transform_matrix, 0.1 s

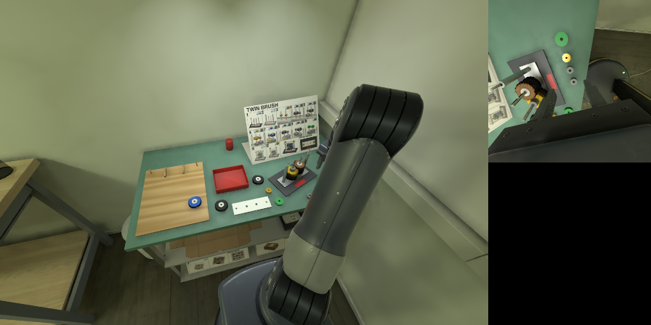R 407 -330 974, 0 0 -100, -95 -33 0, 56. Base. Head -16 46. Camera 18 130 1543, 67 -19 -72, -28 -96 0
matrix: 0.325 -0.946 0.000 0.407 -0.946 -0.325 0.003 -0.330 -0.003 -0.001 -1.000 0.974; gripper: 0.056
base: 0.000 0.000 0.000
head: -0.279 0.802

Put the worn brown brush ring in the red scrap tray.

matrix: 0.326 -0.945 -0.003 0.427 -0.945 -0.326 0.007 -0.323 -0.007 0.001 -1.000 1.009; gripper: 0.076
head: -0.282 0.801
